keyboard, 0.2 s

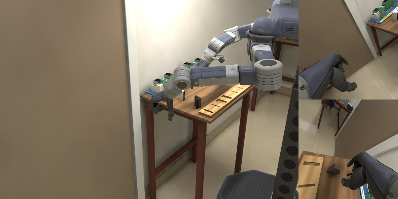R 233 763 1597, -1 100 4, -93 1 -37, 26, tips 15 18 124, 15 75 126, 7 43 74, -10 41 65, -21 39 59. L 34 700 1192, 0 100 0, 72 0 -70, 43, tips 15 -7 125, 15 -86 125, 6 -43 74, -10 -40 66, -21 -39 59. Base. Camera 880, -2 46 89, 100 3 0

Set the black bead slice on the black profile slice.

R> d3 f13 s25 k1 q5
